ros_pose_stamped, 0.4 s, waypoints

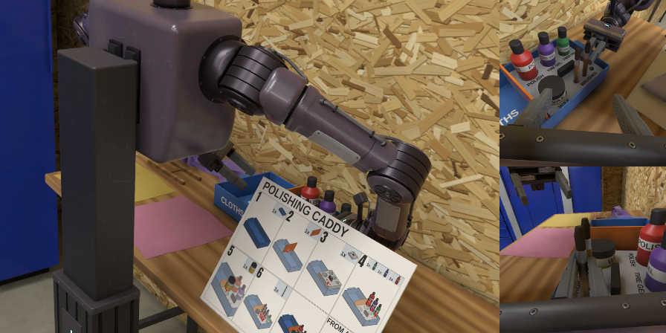R 417 -99 102, -12 98 -14, 99 12 0, 13. L 334 46 180, 46 -70 -55, -83 -55 0, 80. Base. Camera -707 -1033 846, 64 66 -39, 74 -67 8
right_pose: {position: {x: 0.4167, y: -0.0991, z: 0.1022}, orientation: {x: -0.502, y: -0.565, z: -0.434, w: 0.491}}
right_gripper: {position: 0.0128}
left_pose: {position: {x: 0.3338, y: 0.0458, z: 0.1798}, orientation: {x: 0.775, y: -0.416, z: 0.418, w: 0.226}}
left_gripper: {position: 0.0796}
base: {forward: 0.0000, left: 0.0000, turn_left: 0.000}

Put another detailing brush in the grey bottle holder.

right_pose: {position: {x: 0.4167, y: -0.0995, z: 0.1016}, orientation: {x: -0.502, y: -0.565, z: -0.434, w: 0.491}}
right_gripper: {position: 0.0397}
left_pose: {position: {x: 0.3335, y: 0.0459, z: 0.1798}, orientation: {x: 0.775, y: -0.416, z: 0.418, w: 0.226}}
